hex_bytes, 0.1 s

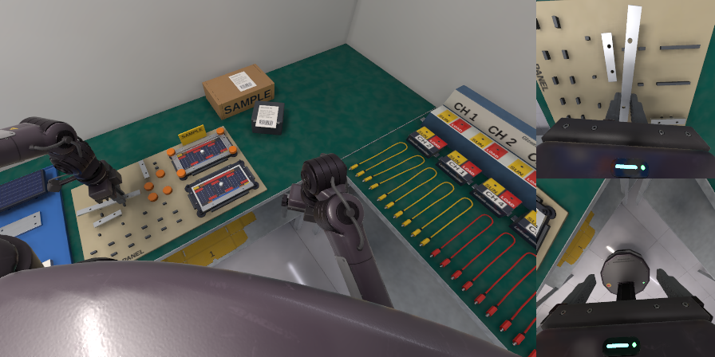R 104 578 236, 0 100 0, 98 0 -21, 110. L -462 660 338, 0 100 0, -41 0 91, 16. Camera 720, 0 85 52, 100 0 0

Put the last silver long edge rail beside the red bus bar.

80080080080080080000076B80A8017FD80B9BCEAE
